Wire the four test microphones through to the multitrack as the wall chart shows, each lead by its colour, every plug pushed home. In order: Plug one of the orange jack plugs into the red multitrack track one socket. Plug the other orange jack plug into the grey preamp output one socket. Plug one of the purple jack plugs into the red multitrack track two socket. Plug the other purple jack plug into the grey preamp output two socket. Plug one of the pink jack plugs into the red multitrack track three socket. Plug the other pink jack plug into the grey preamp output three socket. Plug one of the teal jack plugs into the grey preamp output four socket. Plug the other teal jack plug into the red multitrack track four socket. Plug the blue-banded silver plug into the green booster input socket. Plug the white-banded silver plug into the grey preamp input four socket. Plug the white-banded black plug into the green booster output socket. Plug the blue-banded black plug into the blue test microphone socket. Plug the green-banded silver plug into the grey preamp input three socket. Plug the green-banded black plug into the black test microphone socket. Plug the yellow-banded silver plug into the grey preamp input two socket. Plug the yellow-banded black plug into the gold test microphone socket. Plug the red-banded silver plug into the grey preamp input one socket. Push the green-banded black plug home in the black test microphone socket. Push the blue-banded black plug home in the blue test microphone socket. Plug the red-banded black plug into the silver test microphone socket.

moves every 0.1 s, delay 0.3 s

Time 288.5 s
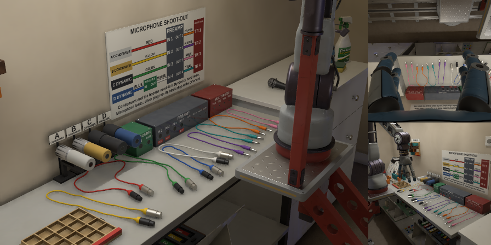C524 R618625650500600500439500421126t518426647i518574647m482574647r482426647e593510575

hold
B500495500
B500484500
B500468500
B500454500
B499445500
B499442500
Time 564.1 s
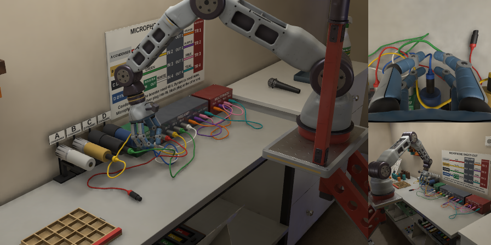C524 R472688622528594478438500421015t519485647i518515647m482516647r482484646e521566618

Rt500505500i500495500m500499500r500505500
Rt500505500i500494500r500501500
Rt500502499i500495498m500492497r500506498
Rt500510494i500484491m500480491r500517491
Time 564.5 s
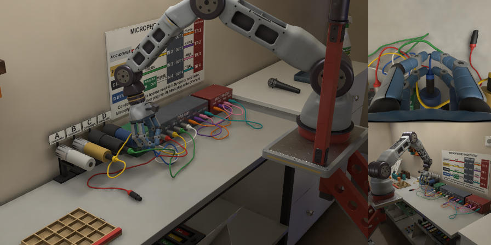C524 R472688622528594478438500421003t519491647i518510647m482512647r482489647e521566618

Rt500504497i500492495m500488495r500509496
Rt500502499i500497498m500492497r500506498
Rt500511495i500484492m500480491r500519492
Rt500520488i500471482m500467480r500532481
Rt500524485i500466476m500462474r500537475
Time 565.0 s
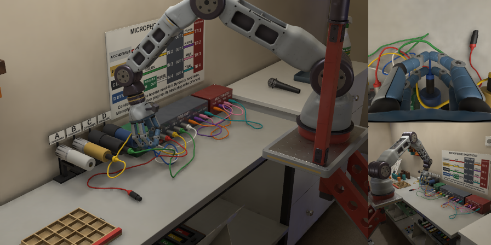C524 R472688622528594478438500421000t519494646i518506646m482510647r482490647e521566618

R498500502
R496500503
R494499505i500467477
R493499506
R492499506m500462475
R491499506
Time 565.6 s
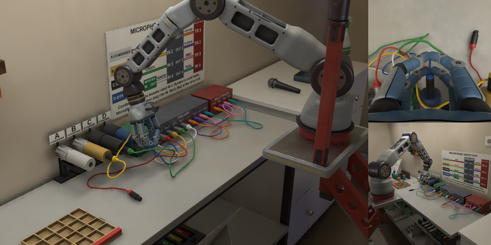C524 R472689622528593478439500421000t519495645i518505645m482509647r482491646e521566618

hold
hold
R495499504
R497499502
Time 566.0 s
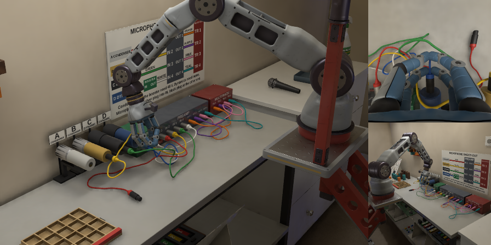C524 R472688622529593478439501421000t519495645i518505645m482509647r482491646e521567618

R499500500
R501500499
hold
hold
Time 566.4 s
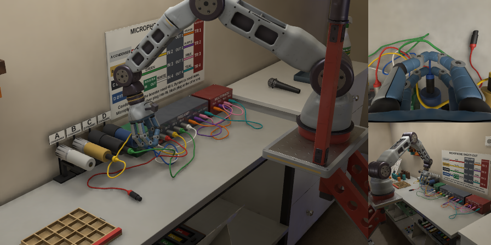C524 R472688622529593478438500421000t519495645i518505645m482509647r482491646e521567618

R500500500m500463475r500535476
Rt500514492i500478486m500473484r500525485
Rt500496499i500500497m500495496r500504496
Rt500484501i500516501m500512500r500488500
Rt500483502i500518502m500515500r500486501
Rm500516501r500485502
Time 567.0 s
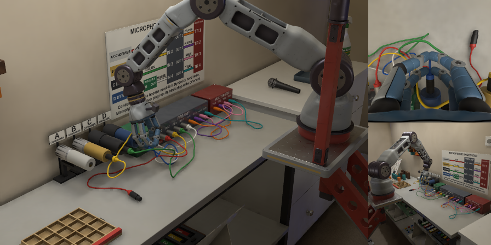C524 R472688622528594478438500421000t519495645i518505645m482509647r482491646e522566618

Rm500507500r500493500
Rt500499500m500501500r500498500
Rr500501500
hold
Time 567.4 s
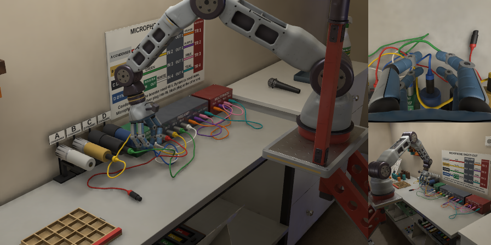C524 R472688622528594478438500421029t519477647i518522646m482525647r482476647e521566618

R500499500
R500495500
R500489500
R500482500
R500478499500502500500
R499478497500508500500
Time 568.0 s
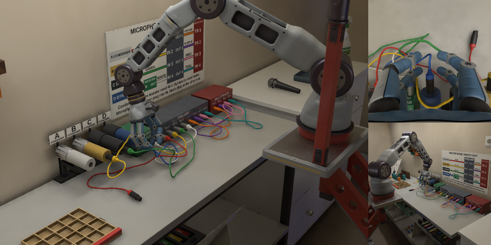C524 R472688622528594478438500421029t519477647i518522647m482523646r482477647e522565618

R498481494501516501500
R498488488502528501500
R497495482503540502500
R496499478503549502500
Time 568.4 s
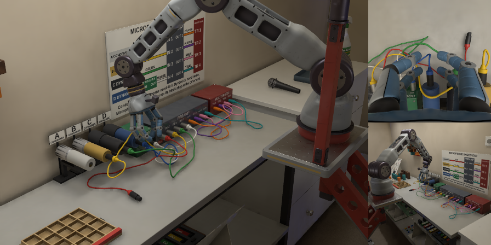C524 R472679621526594477435500424030t519477647i518523647m482523646r482477647e525560617

R496499476504554501500
R496499475505556500500
R496500475505556500500
R496500476504553500500
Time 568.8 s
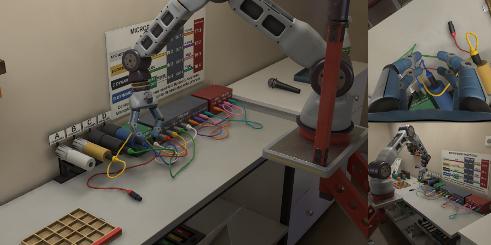C524 R470676613507595471403500477030t519477647i518523647m482523646r482477647e531550614

R496500478503548499500
R496499480503544498500
R495499482502540498500
R496500483502537498500
